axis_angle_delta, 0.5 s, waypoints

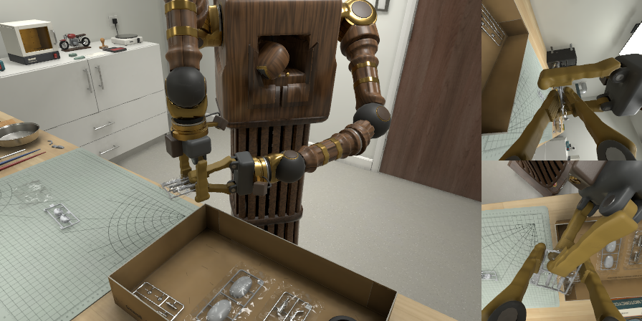R 453 -267 146, 0 0 -100, 91 41 0, 54. L 448 -264 153, 12 -99 0, 12 2 99, 5. Camera 1052 -271 538, -86 15 -49, 17 99 0

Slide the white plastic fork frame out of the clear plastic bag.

right position: 0.2 -0.1 0.0; rotation: 0.04 -0.89 0.45 0.3; gripper: 4.8
left position: 0.0 0.2 0.0; rotation: -0.19 0.58 -0.80 0.2; gripper: 2.2
